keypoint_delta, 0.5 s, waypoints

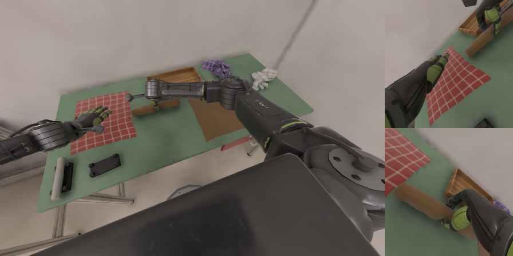R -194 532 477, -1 100 2, -31 -2 95, 27, tips 15 22 125, 24 65 126, 5 65 127, -10 43 56, -22 42 51. L -386 482 290, -4 99 13, 18 13 -97, 30, tips 55 -104 74, 27 -143 97, 4 -153 101, -18 -145 97, -40 -123 85. Base. Head -20 58. Camera 1428, 0 85 53, 100 0 0

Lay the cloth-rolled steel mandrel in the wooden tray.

R509470514494500515503500486t503537487i497481493m500482492r500500500l501499500 L500500500t500500500i500500500m500499499r500500500l500500501 B500500500 E500500
